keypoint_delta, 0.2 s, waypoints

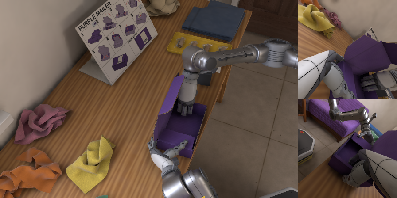R 158 1033 803, 3 99 10, -30 10 -95, 8, tips 17 39 134, 25 62 135, 6 65 134, -11 61 131. L 73 994 633, 44 16 88, 87 -30 -38, 101, tips 9 9 133, 25 -104 137, 7 -112 135, -11 -113 131. Base. Camera 1832, -1 77 64, 100 1 0

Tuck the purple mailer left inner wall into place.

R501503502496501491501499506t502521491i498490496m500495498r500498499 L487496475494502502508496496t501492502i500496499m500505500r500504500 B500500500
